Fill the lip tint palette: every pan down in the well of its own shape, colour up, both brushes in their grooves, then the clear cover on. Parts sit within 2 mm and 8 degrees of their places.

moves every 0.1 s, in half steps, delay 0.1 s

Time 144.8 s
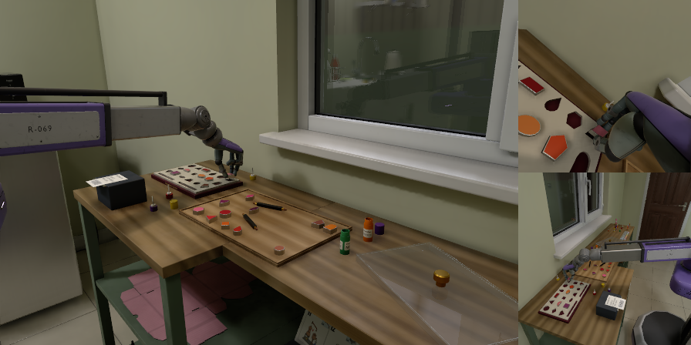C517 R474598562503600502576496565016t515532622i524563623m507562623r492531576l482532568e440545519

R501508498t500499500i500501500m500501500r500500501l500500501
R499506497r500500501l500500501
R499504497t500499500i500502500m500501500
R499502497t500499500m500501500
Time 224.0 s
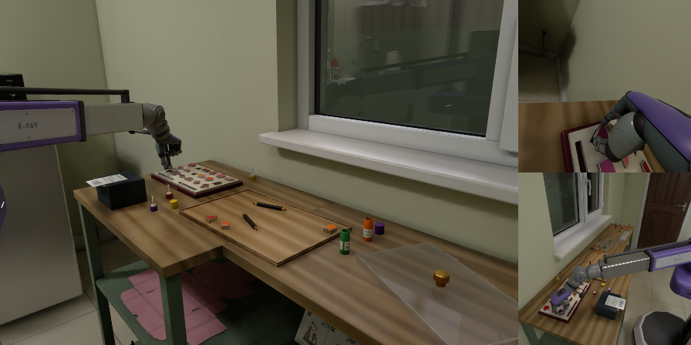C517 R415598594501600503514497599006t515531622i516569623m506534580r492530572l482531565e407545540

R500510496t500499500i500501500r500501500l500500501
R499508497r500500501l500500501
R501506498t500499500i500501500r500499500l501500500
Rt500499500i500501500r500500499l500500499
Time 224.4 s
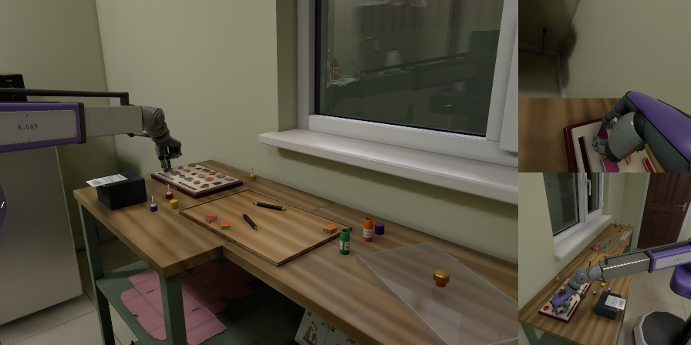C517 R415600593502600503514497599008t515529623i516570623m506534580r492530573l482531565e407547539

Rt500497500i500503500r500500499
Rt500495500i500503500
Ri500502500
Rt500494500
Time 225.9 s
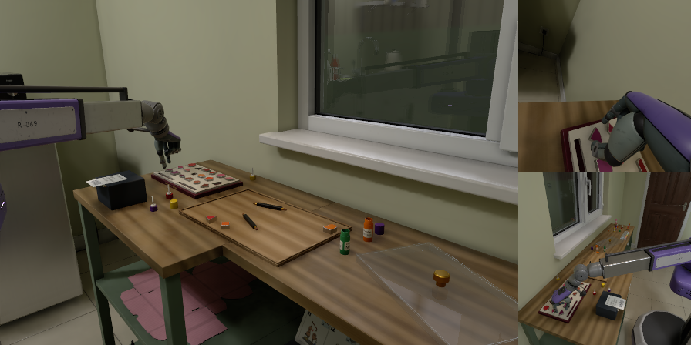C517 R415594593502600503514497599015t515523623i516572623m506535582r492530574l481532566e407543539

R498496499m500501503
Rm500501502l500501502
Rl500500502
R501498498t500499500i500502500m500501502l500500501
Rt500492502i502510500m499505509
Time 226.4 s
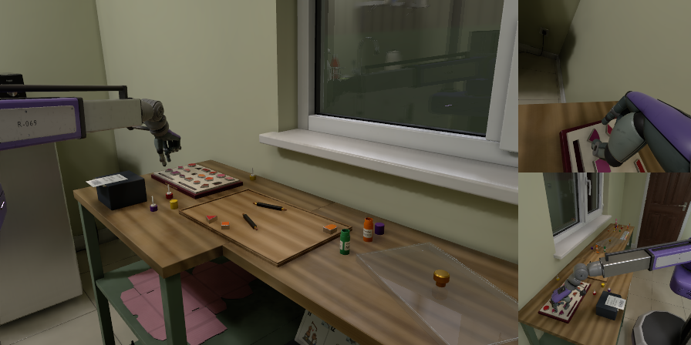C517 R415594593502600503514497599014t515525622i515571623m506536586r492531578l482532570e406542539

Rt500480503i503522499m498521528
Rt500474501i507526497m499552535
Rt500473498i507523496m501560525
Ri506513497m502542510
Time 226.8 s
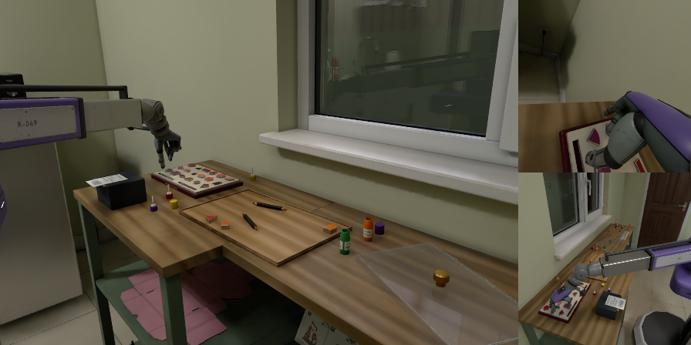C517 R415594593502600503514497599064t515503624i520595622m504570620r492531578l482532570e407542539

Rm501523500
hold
hold
R505488487t500504500i500497501m500496500
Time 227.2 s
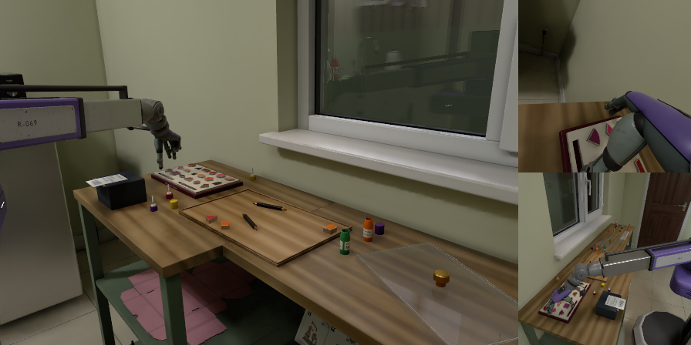C517 R415594593502600503514497599093t515490622i524603619m506604623r492531578l482532570e407542539

R511478474500498500500t500507500i500494502m500491500
R523474456t500510500i500491503m500489500
R532476440500498500500t500511500i500490503m500489500
R542480420500496500500t500511500i500489502m500489500
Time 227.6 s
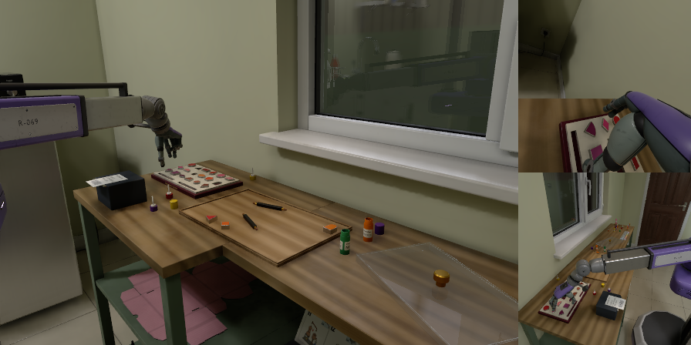C517 R418591588502600503513497599082t515499622i524596621m506594623r492531578l482532570e408540536

R548482405t500511500i500489501m500489500
R554486397499496502500t500510500i500489501m500489500
R556488394499496502500t500508500i500489500m500489500
R556490394500494500500t500506500i500489500m500489500
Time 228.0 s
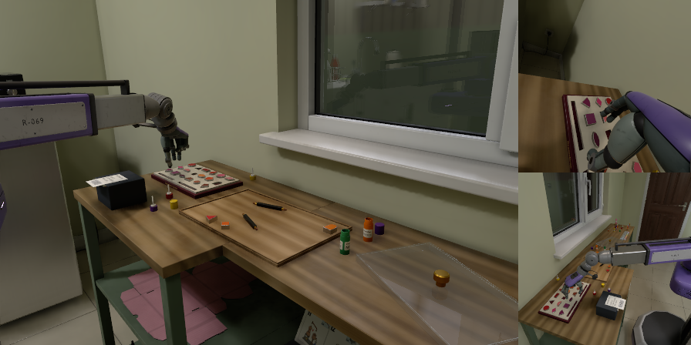C517 R428588570501600503510497599055t515511622i524582623m506581623r492531578l482532570e416537519

R554492393500494500500t500505500
R554494393t500506500i500493500m500494500
R556496394499496502500t500507500i500494500m500496500
R557498392499494502500t500508500
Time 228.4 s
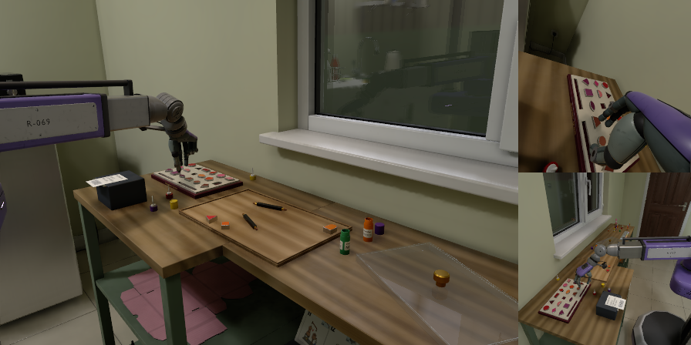C517 R438587549501600504507496600037t515519622i524571623m506571623r492531578l482532570e425536500

R556498394t500500499i500497499m500497499
R556500394498496499500t500500499r500500498l501500499
R556500394498496499500t500502500i500501500m501500500r499500500l500500501
R556502394498494499500t500503500i500501500m501500500l500500501
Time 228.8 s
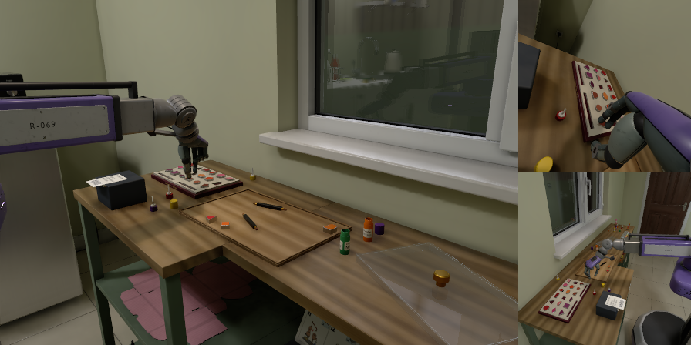C517 R449587529501600504504496600030t515522621i524567622m506567622r492531577l482532569e434536482

R556504394t500502500r500500499l501500500
R555506391499496502500t500501500i500499500r500500497l501500498
R555506391499496502500r500499497
R556508394498494499500r500499497
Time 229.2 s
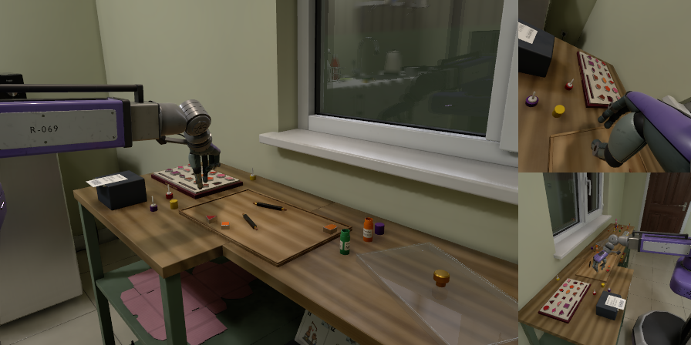C517 R460588508500600504501496600028t515525622i524568623m507568623r491531577l482532569e443536465

R556512394498494499500t500501500l501500499
R554516397
R551518403497496501500i500501500r500501503l500501503
R545522415497496501500t500502500r500501501l500501502
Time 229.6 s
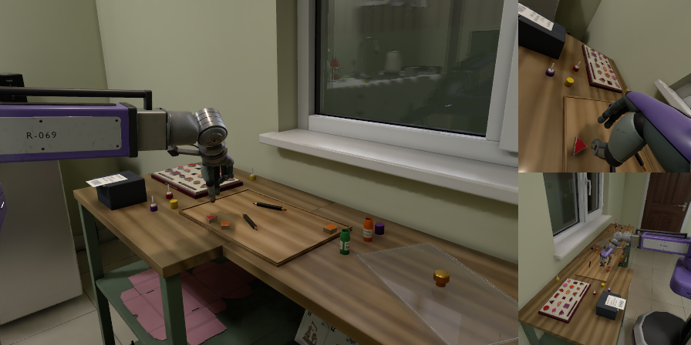C517 R470590488500600505497495600027t515525622i524568623m507568623r492530575l482532567e452538448

R538526432l500500501
R524528454498498499500r500499498l501500499
R514528473m500501500r500500501l500500502
R506518489
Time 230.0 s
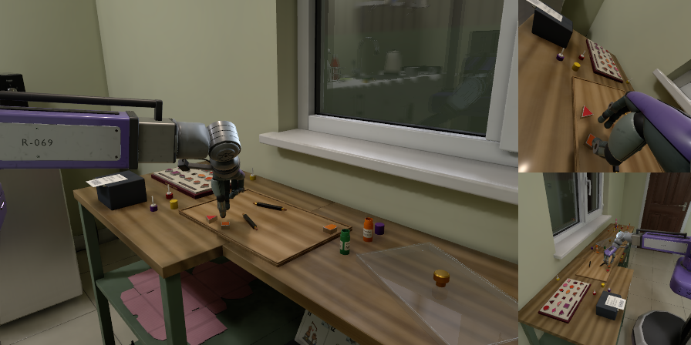C517 R477596476500600504495496600026t516527622i524568623m507568623r492531576l482532568e459542438

R502506496
hold
hold
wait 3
R499508497
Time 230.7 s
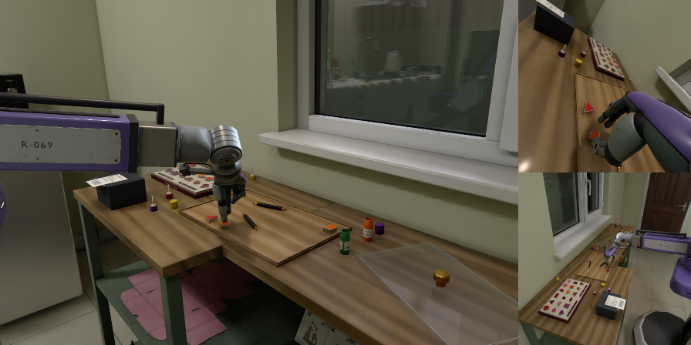C517 R477597476500600503495497600026t516527622i524568623m507568623r492531578l482532570e459544437

R497518496
R497524496
R498522499t499501500m499499500
R500516500t499504500i500497500m499496500
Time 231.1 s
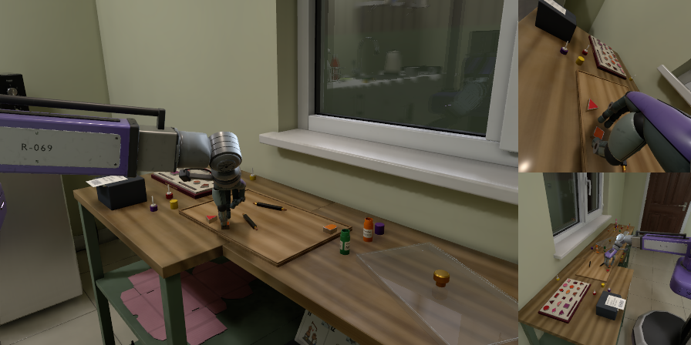C517 R477601475500600503495497600026t516527622i524568623m507568623r492531578l481532570e459547437

R500510500m500496500
Rt500504500i500497500m500496500
R499500497t500504500i500497500m500496500
Ri500496500m500496500
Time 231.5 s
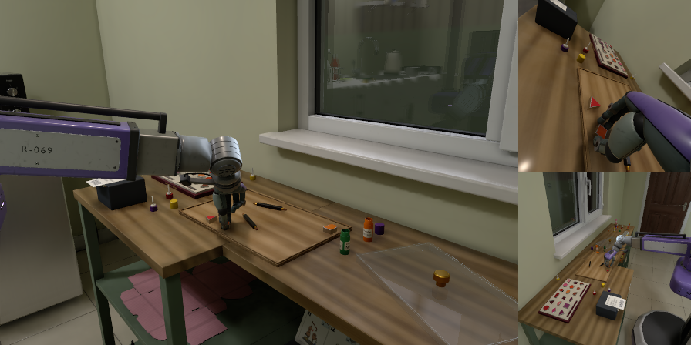C517 R477603475500600503495497600019t515531622i524565623m506564623r492531578l482532570e459549437

Rt500499500m500501500
Rt500502499i499500500m500499499r500500499l501500499
Ri499501500r500499498
Rt501504499m500498500r500499497l501500498
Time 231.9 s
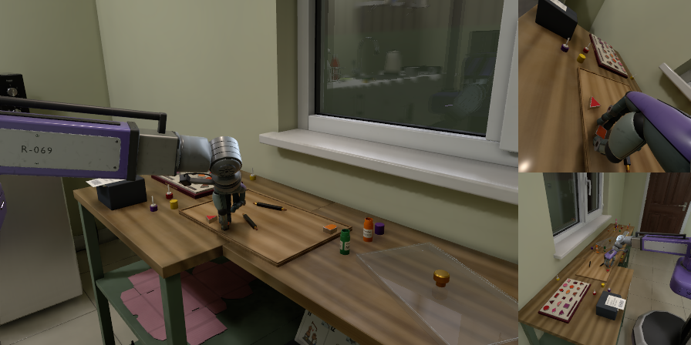C517 R477603475500600503495497600018t515531622i524564623m506564623r492531578l482532570e459549437

Ri500499500r500499497l501500498
hold
R500492500r500500498
R498482499
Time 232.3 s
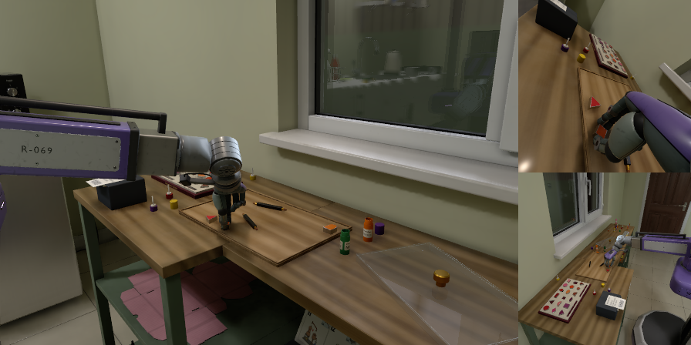C517 R477603475500600503495497600018t515532622i524565623m506564623r492530575l482532568e459549437

R496470507502498501500
R491462522502496501500
R485460546500492500500
R474466570500488500500
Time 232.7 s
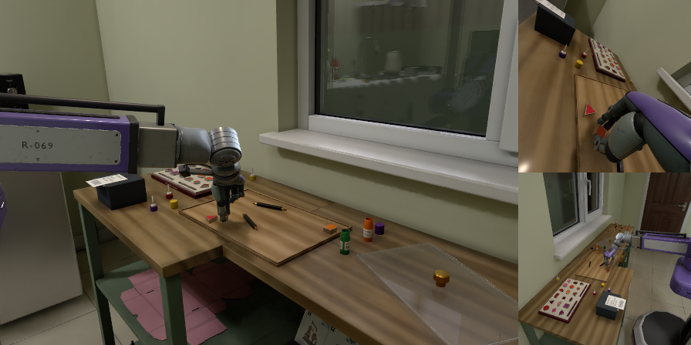C517 R476597478500600504494496600018t515531622i524565623m506564623r492531575l482532567e459545438

R468472592500484500500
R464478603500482500500
R463484609502480501500t499503500m500498499
R462486611502480501500
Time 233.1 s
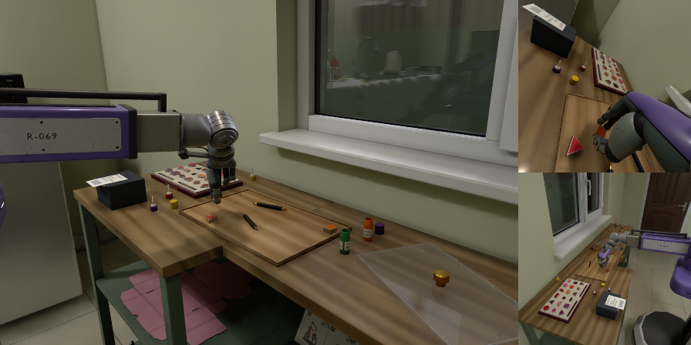C517 R470592496500600503483497598018t515531622i524565623m506564623r492531575l482532567e457540453

R462490611502480501500
R462492611502480501500
R461494613502480501500
R461494613502482501500
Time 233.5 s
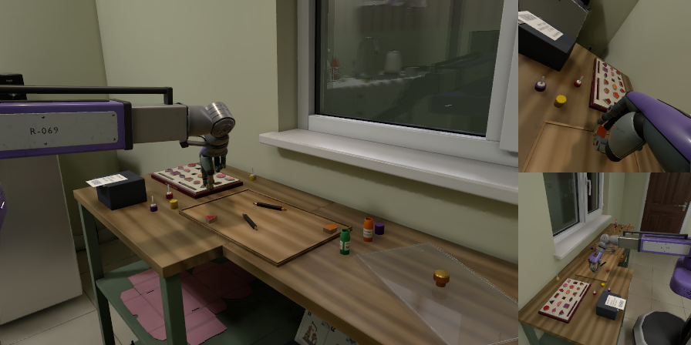C517 R462591518499600503469497595018t514531622i524565623m506563623r492531575l482532567e456539473

R459496612503482499500
R460498610503480499500
R463498609502480501500
R463500609502480501500
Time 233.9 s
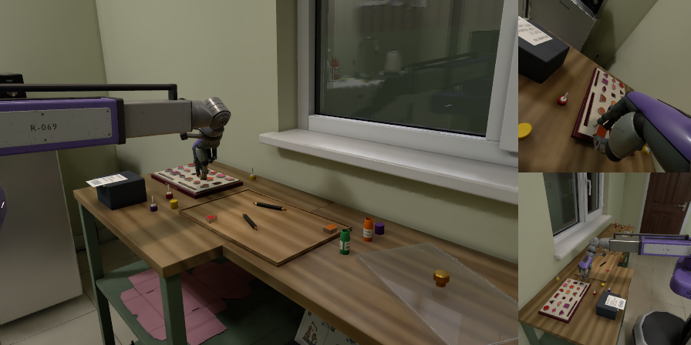C517 R455590540499600502457497590018t514531623i524565623m506563623r492531575l482532567e454539494

R462502611502480501500
R462504611503480499500
R463506609502482501500
R464510603502482501500
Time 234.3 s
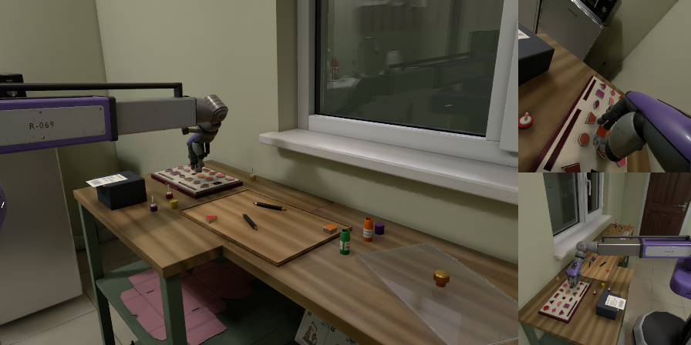C517 R447591562498600502445497584018t514531623i524564623m506563623r492531575l482532567e452540517

R468512592502484501500
R473516576503486499500
R480518555503490499500
R489522530
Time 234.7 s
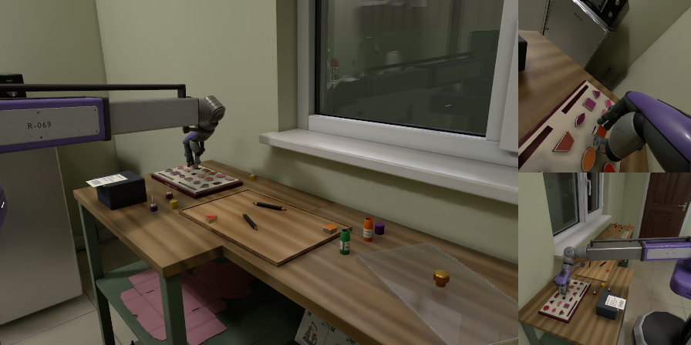C517 R441594580498600502437497577018t514531623i524564623m506563623r492531575l482532567e450542536

R493518512502498501500
hold
hold
hold
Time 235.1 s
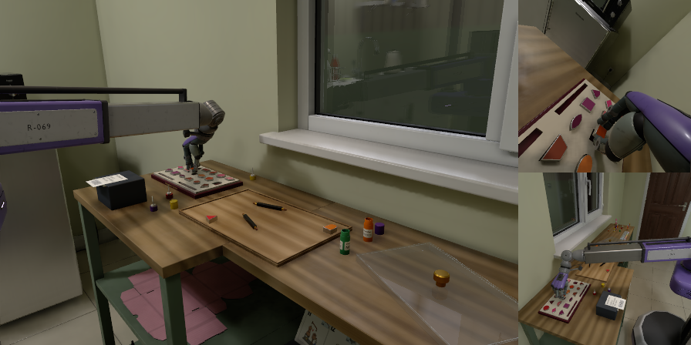C517 R440598583497600502436496576018t514531623i524564623m506563623r492531575l482532567e449546541

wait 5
R502502496499496497500
R503506495500494496500t501502499
R502508496499494497500t500501500m500499500
R499506497t500499500i500501500m500501500r500499500
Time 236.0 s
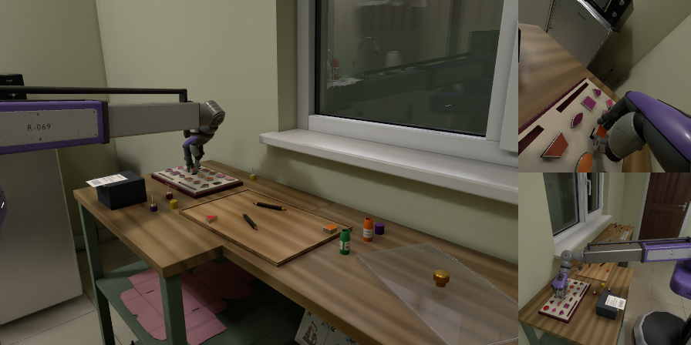C517 R441599582499600502434497575018t515531622i524564623m506563623r492531575l482532567e449546541

R499506497r500500501
R499504497t500499500i500502500m500501500r500500499
Rt500499500i500502500m500502500r500500499
Rt500496500i500504500m500503500
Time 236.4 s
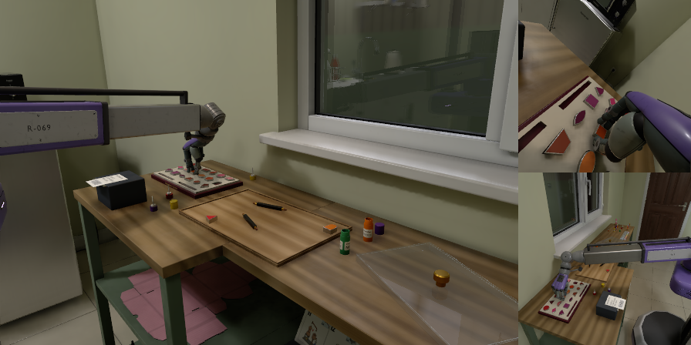C517 R441600582499600502433498574020t515530623i524566623m506565623r492530576l482532567e450547541

Rt500495500i500503500
hold
Rt500496500
hold
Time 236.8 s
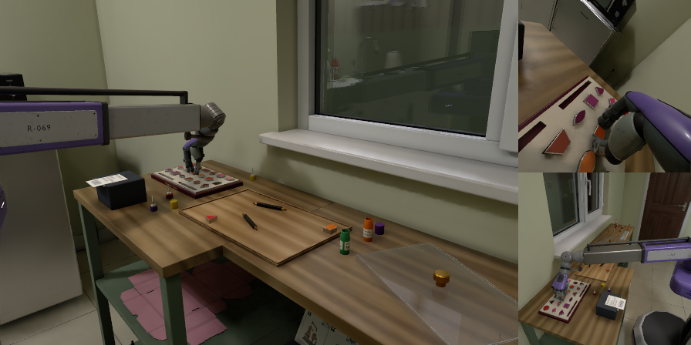C517 R441600582499600502433498574026t515528622i524569623m506567623r492530575l482532567e450547542

Rt499497500
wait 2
R501484494t500499501
R502470488t500498501i500501500m500501500
R508462463500498500500t501500500r500500501l500500501
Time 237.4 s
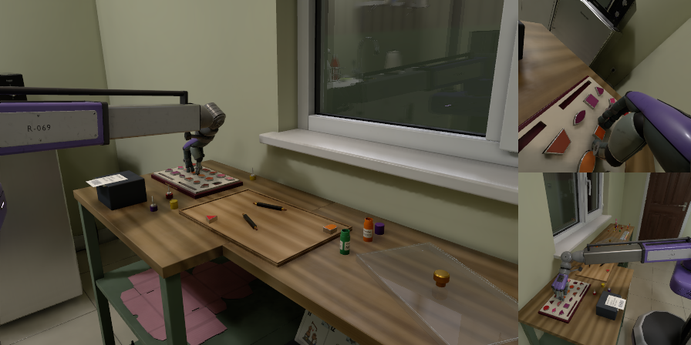C517 R441600582499600502433498574029t514525622i524569623m506568623r492530575l482532567e450547541

R515466438500496500500t501502500i500499500r500501502l500500502
R521472412500494500500l500501502
R526476394500494500500t500502500l500501502
R528482386500494500500r499500501
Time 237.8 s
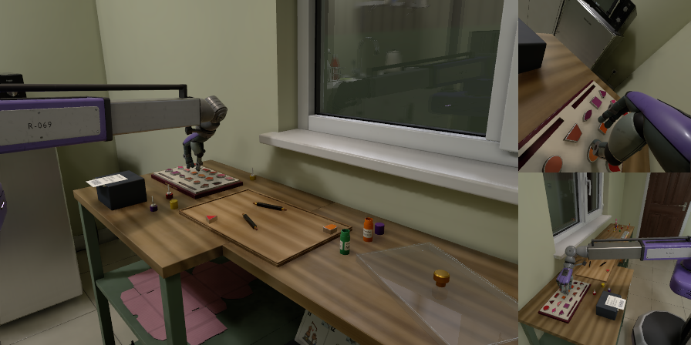C517 R444594572499600502432498573028t515525623i524569623m506568623r492531577l482532569e452542532

R531486381500492500500l500500501
R531490381499492502500l500500501
R531492381499492502500
R532494379499492502500
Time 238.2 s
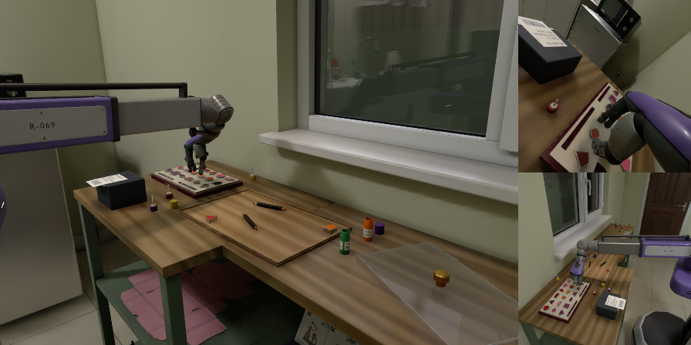C517 R449591550499600503428497570027t515526623i524568623m506568623r491531578l482532570e456539512

R531496381500492500500
R531498381498492499500
R531500381497492501500
R532502379497492501500
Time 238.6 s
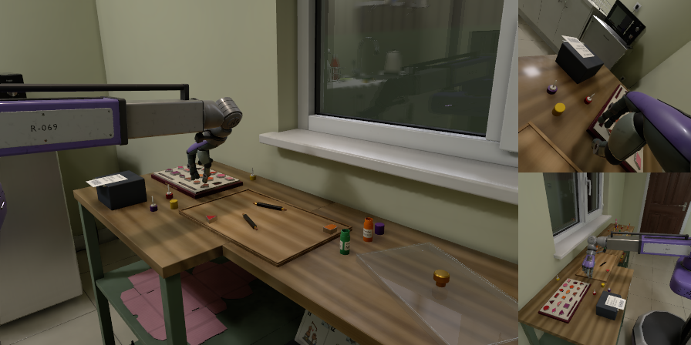C517 R455590527498600503425496566027t515526623i524568623m506568623r491531578l481532570e461539492

R532506379499492502500
R531510381497492501500
R530512387497492501500
R525514400498492499500
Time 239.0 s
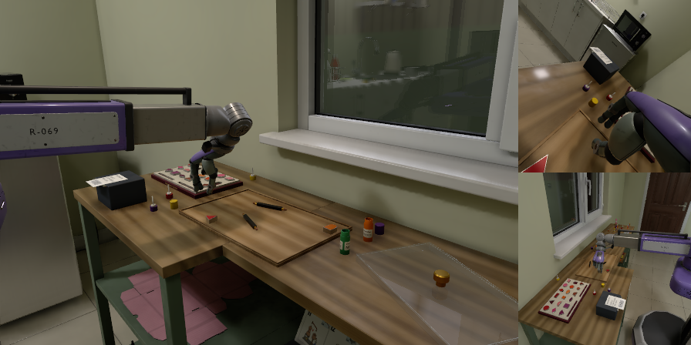C517 R461592504497600503422496562027t515526623i524568623m506568623r491531578l481532570e467540473

R520518418500494500500
R514522444
R510524464497498501500
R504516484
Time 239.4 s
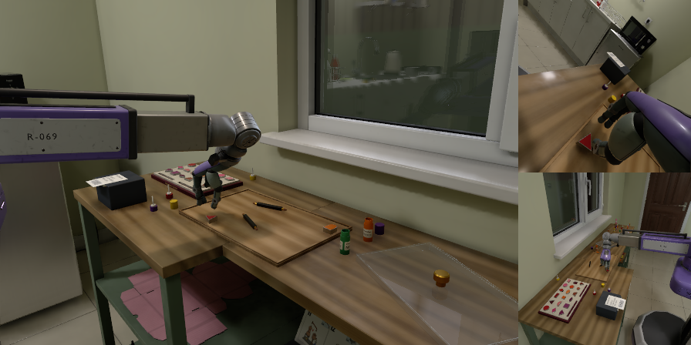C517 R465595488497600503420496559027t515526623i524568623m506568623r491531578l481532570e470543460

R501506494
hold
hold
hold
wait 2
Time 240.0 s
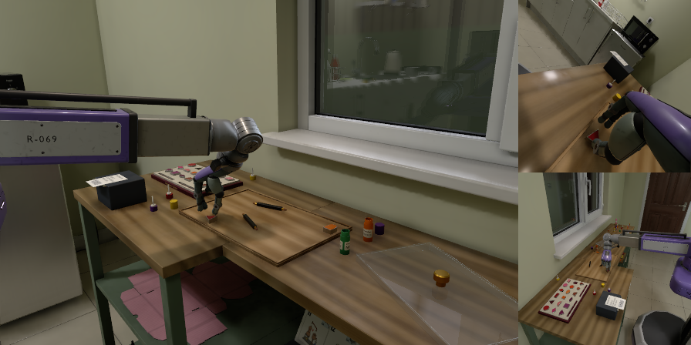C517 R466597486497600502419496559027t515526623i524568623m506568623r491531578l481532570e471545459

R501508498
R504518497
R504524497
R501520498t500503500i500495500m500497500
R498516499t500507499i500492499m500494499
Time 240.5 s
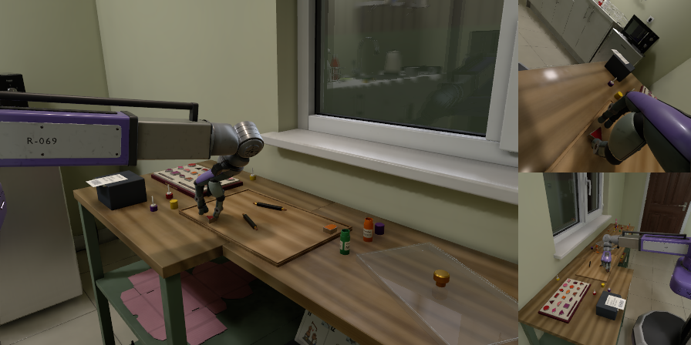C517 R467600486497600502419496559027t515526623i524568623m506568623r491531578l481532570e471547459

R498510499i500492499m500494500
Rt500506500i500494499m500495500
Rt500499500m500501500
Rt500499500i500495499m500501500
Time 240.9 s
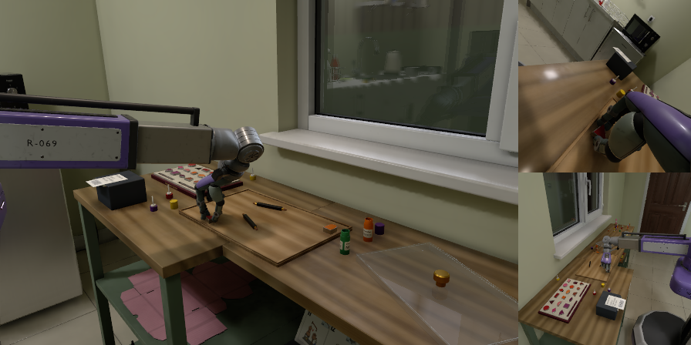C517 R466603486497600502419496559016t515531622i524561623m506563623r491531578l481532570e471550460

Ri500495499
Ri500495499
Ri500495499
Rt501505499i499499500m500498499r500500499l501500500
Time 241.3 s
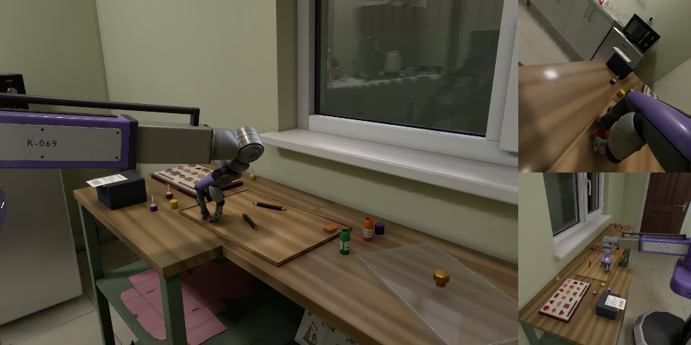C517 R466603486497600502419496559016t514529623i524557622m506564623r491531578l481532570e471550459

Rr500500498l501500499
Rt501506499m500497499r500499497l501500498
R501492498i500499500r500499497
R501482498r500499497
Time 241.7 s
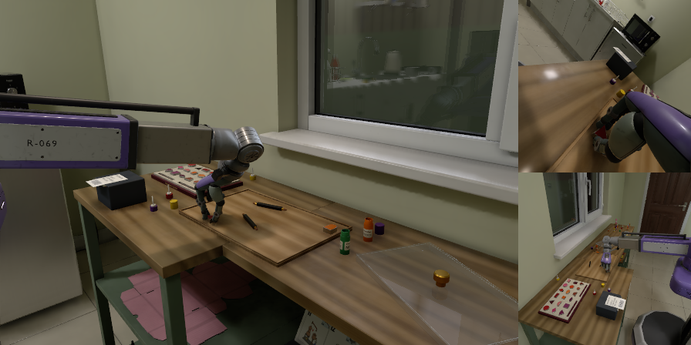C517 R466603486497600502419496559015t515530622i524556622m506564623r491531577l482532569e471550460

R497470505501504498500t500504499l501500499
R494462520501510498500
R489462542500520500500
R487466563502530501500
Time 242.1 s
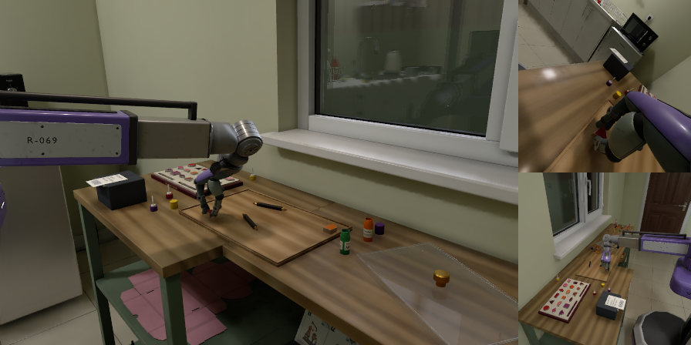C517 R466598488498600502421497561015t514531622i524556622m506564623r491530575l482532567e470545460

R481474578502536501500
R480480585502540501500
R481484587500542500500
R482488586501542498500
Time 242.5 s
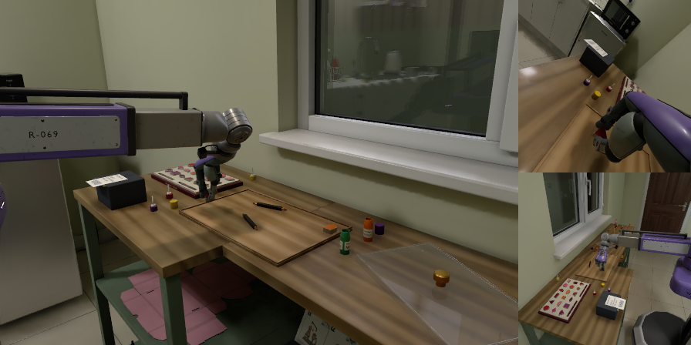C517 R463593502497600502436496577015t514531622i524556622m506564623r491530575l482532567e464541468

R479490586503542499500
R479492586503540499500
R479492586503540499500
R481494587503540499500
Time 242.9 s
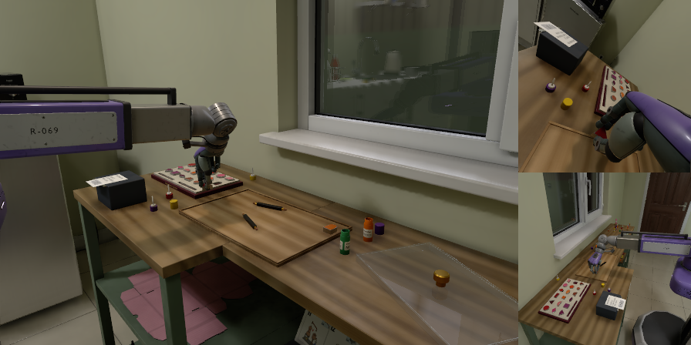C517 R460591519498600503460497592015t514531622i524556622m506564623r491530575l482532567e456540477

R480494585503542499500
R480496585503542499500
R479496586501542498500
R481496587501540498500
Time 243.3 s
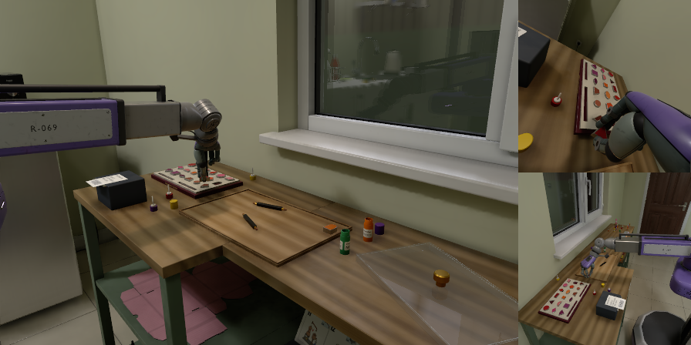C517 R456590536499600503486497599014t514531622i524556622m506564623r491530575l482532567e447539489

R481496587501540498500
R481498587503542499500
R479498586503542499500
R481500587503540499500
